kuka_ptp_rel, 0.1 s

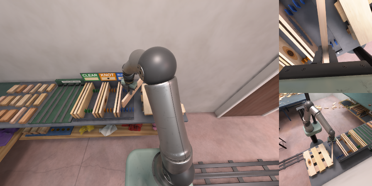R joints -29 28 -7 101 6 49 47, 518 210 180, 3 4 -100, -48 -87 -4, 15. Torso joints 579. Base. Camera 11 148 739, 67 -2 -74, -3 -100 0

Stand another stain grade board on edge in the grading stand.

PTP_REL {A1 -0.81, A2 0.20, A3 -0.07, A4 -0.40, A5 -0.80, A6 0.76, A7 0.60}
GRIP(0.0)
